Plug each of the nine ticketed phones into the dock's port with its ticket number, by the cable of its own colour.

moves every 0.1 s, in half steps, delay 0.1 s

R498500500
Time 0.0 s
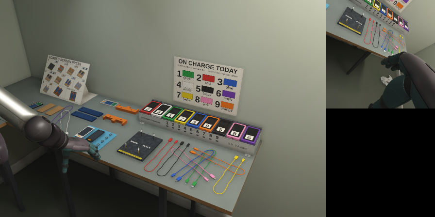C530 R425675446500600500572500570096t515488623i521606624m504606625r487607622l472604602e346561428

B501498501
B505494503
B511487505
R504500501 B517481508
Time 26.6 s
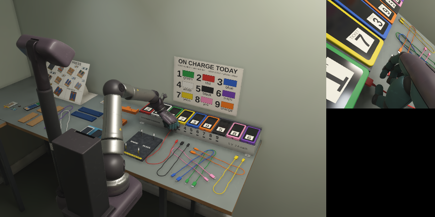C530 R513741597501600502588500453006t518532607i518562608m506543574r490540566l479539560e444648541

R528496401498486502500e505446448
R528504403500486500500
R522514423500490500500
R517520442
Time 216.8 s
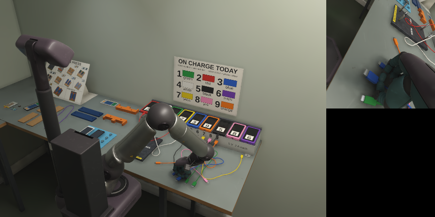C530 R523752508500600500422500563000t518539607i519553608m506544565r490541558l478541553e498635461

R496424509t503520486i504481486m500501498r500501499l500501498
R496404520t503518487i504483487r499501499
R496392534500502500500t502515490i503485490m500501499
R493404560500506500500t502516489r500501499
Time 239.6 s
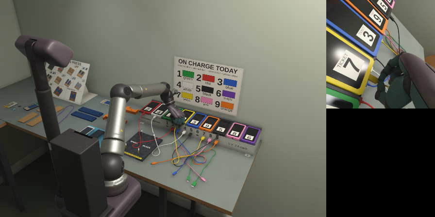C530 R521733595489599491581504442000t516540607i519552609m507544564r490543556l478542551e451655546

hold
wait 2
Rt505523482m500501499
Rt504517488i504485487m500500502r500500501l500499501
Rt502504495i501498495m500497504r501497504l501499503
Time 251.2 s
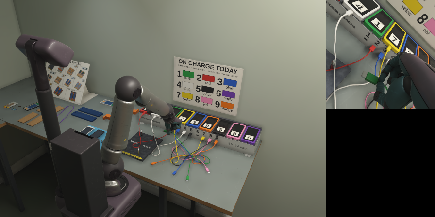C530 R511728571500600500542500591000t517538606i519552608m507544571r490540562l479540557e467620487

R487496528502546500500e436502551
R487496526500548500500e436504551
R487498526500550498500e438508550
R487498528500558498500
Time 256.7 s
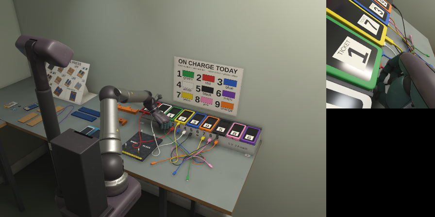C530 R504746604507600499581493441000t515538606i519552608m507544568r490541560l478540555e437659548

R500498498t504515491i503486490m500500499r500500499
hold
Ri503485489
Rt504512493i503489492m500500501r500500501l501499500
Rt502503497i500499496m500500504r500500502l500500502
Rt502495500i499508499m500500503r500500504l501499505
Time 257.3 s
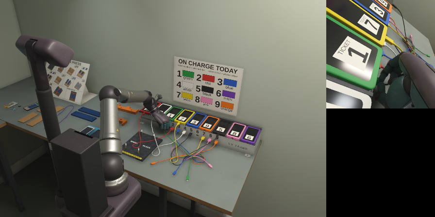C530 R504746604507600499581493442000t515539606i519552608m507544568r490542560l479540554e437659548

Rt502493501i499510500m500498504
Rt502493501i499510501m499499504l501499503
Rt502494501i499504501m499500502r500500502l500500501
Rm500501502l500500501
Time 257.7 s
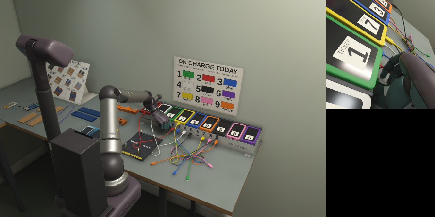C530 R504746604507600499581493442005t517532606i518563608m506542573r490542564l479539559e437658548

Ri500499500r500499501
Rr500499501
Rt501500500m500501501
Rr500499501
Rt502501500
R500492498501494504500
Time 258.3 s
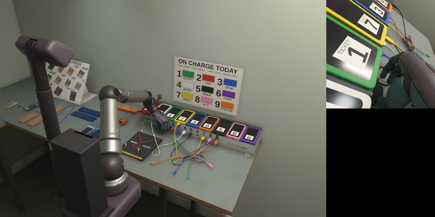C530 R504746603507600499581493442008t517530606i518562608m506544574r490540566l479539560e437658548

R501484496501486508500t502501500
R498468489502482511500t501501500
R492454476500482510500
R481436460501486508500t499501500
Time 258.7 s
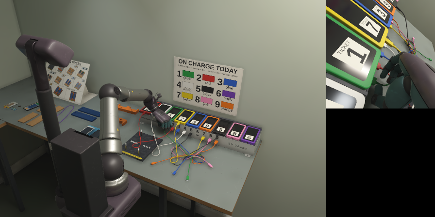C530 R503741602502600500586498449007t519531606i518562608m506544574r490540566l479539560e437653544

R472424444
R465416435
R464416430
R468426439
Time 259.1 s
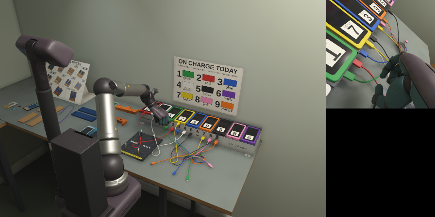C530 R498730594500600500588500452006t518532606i518562608m506544574r490540566l479539560e434643536

R476442451
R485462469
hold
hold
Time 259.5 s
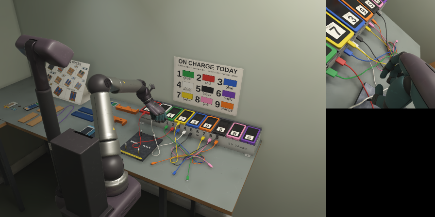C530 R494721587500600500588500452006t518532606i518562608m506544574r490540566l479539560e432635525

R501498496
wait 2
B500502500
B500506500
B500514500
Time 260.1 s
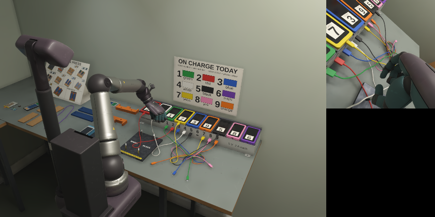C530 R494720587500600500588500452006t518532606i518562608m506544574r490540566l479539560e431634525

B500523500
B500532500
B499539500
B499546500
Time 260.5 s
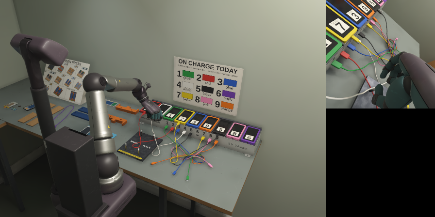C530 R485720592500600500588500452006t518532606i518562608m506544574r490540566l479539560e420634531

B499553500
B500558500
B500563500
B500566500
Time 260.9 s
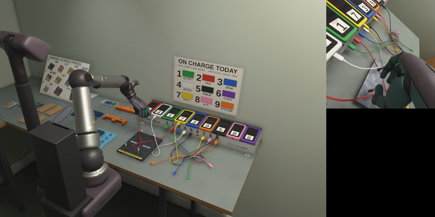C530 R468720601500600500588500452006t518532606i518562608m506544574r490540566l479539560e405634539

B499570499
B499571500
B499572500
B500572500
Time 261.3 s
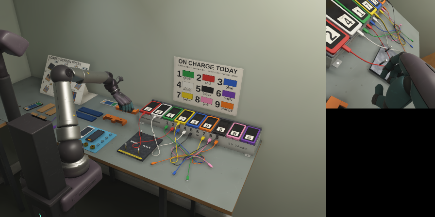C530 R438720617500600500588500452006t518532606i518562608m506544574r490540566l479539560e372634557

B500571499
B499568500
B499565500
B499561500
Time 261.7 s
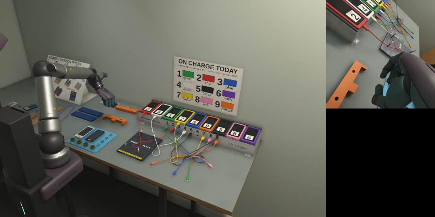C530 R413720632500600500588500452006t518532606i518562608m506544574r490540566l479539560e347634572

B500555500
B500549500
B500543500
B499536500
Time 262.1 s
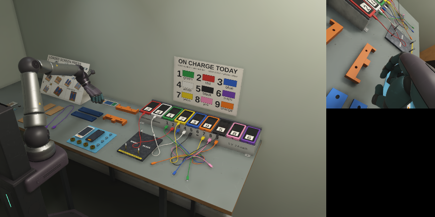C530 R393720643500600500587500452006t518532606i518562608m506544574r490540566l479539560e328634582

B499527500
B500519500
B500511500
hold
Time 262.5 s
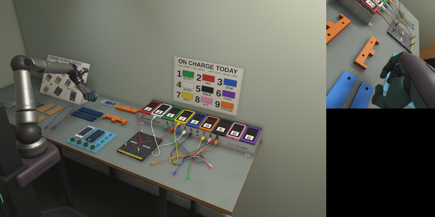C530 R383720648500600500588500452006t518532606i518562608m506544574r490540566l479539560e320634586

hold
hold
hold
hold
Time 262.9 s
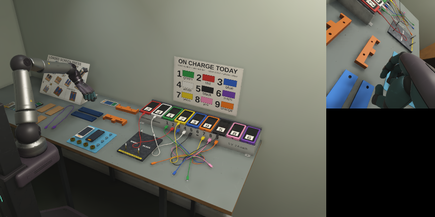C530 R383720648500600500587500452006t518532606i518562608m506544574r490540566l479539560e320634586

R481498515500488500500
R462500532500478500500
R438500550500466500500
R428500558500458500500
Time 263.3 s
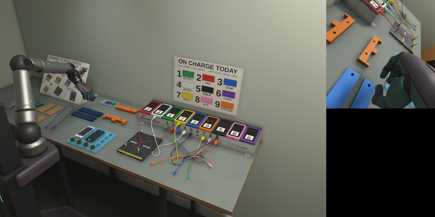C530 R379720652500600500591500458006t518532606i518562608m506544574r490540566l479539560e318634586

R421500563502454500500
R421500565502454500500
R421502567502454500500
R421502567500454500500
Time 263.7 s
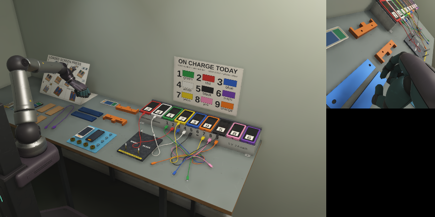C530 R366721663500600500599500483006t518532606i518562608m506544574r490540566l479539560e315635586

R421502565500454500500
R423504563500454500500
R431512555502456500500
R443524547502462500500
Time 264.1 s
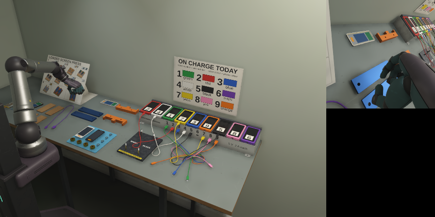C530 R354721673500600499600500507006t518532606i518562608m506544574r490540566l479539560e313637587

R455540537502474500500
R466556528502484500500
R476570520
R484576511
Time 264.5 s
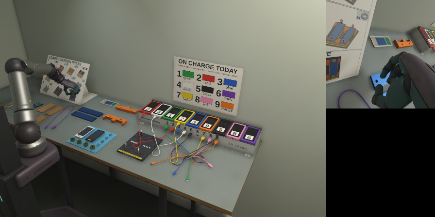C530 R346727681501600500597500525006t518532606i518562608m506544574r490540566l479539560e311640590

R491572506500498500500
R493564503
R496542501
hold
